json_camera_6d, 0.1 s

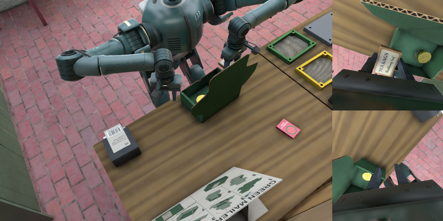R 9 -53 966, 9 53 84, -98 -8 16, 38. L 287 -197 1061, 10 52 85, -74 60 -29, 57. Base. Camera 957, -9 -53 -84
{"right": {"position": [0.009, -0.053, 0.966], "rotation": [-0.149, 0.843, -0.517, -0.985, -0.078, 0.155], "gripper": 0.038}, "left": {"position": [0.287, -0.197, 1.061], "rotation": [0.661, 0.601, -0.448, -0.744, 0.604, -0.286], "gripper": 0.057}, "base": [0.000, 0.000, 0.000]}

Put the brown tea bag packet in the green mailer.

{"right": {"position": [0.009, -0.054, 0.966], "rotation": [-0.149, 0.843, -0.516, -0.985, -0.078, 0.156], "gripper": 0.038}, "left": {"position": [0.243, -0.153, 1.056], "rotation": [0.609, 0.640, -0.468, -0.788, 0.557, -0.264], "gripper": 0.053}, "base": [0.000, 0.000, 0.000]}
